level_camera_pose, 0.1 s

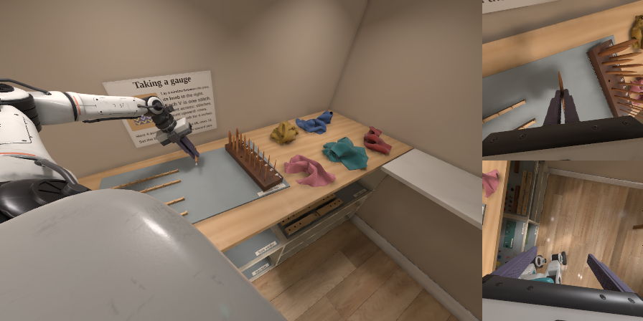R 344 214 -122, 7 99 13, 51 8 -86, 128. L -207 456 561, 36 92 14, 91 -39 18, 8. Base. Head 42 41. Camera 545, 0 66 75, 100 0 0
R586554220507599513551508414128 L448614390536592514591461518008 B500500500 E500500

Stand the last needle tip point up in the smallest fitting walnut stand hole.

L452610391546587517588453505000 E499500
